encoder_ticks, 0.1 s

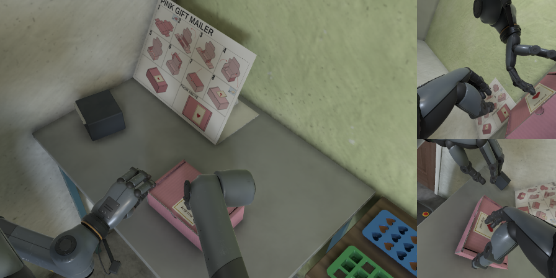R joints 48 58 -56 114 84 -60 -26, 506 -86 100, 0 -10 -100, 11 99 -10, 84, tips 17 -3 124, 28 97 125, 6 97 125, -17 96 121. L joints -4 21 -62 113 -88 -75 77, 429 34 159, 80 29 -52, -56 6 -83, 16, tips 17 -30 123, 25 -63 124, 6 -63 124, -14 -63 120. Torso joints 668. Base. Camera 137 -507 1024, 44 49 -75, 74 -68 0
2592,2713,1409,3349,3002,1361,1751,84,17,-3,124,28,97,125,6,97,125,-17,96,121,2002,2292,1337,3339,1050,1199,2919,16,17,-30,123,25,-63,124,6,-63,124,-14,-63,120,668,0,0,2048

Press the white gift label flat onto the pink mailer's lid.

2585,2726,1386,3368,2989,1384,1760,83,17,-3,124,28,96,125,6,97,125,-17,96,121,2003,2292,1338,3339,1052,1200,2918,15,17,-30,123,25,-63,124,6,-63,124,-14,-63,120,667,0,0,2048
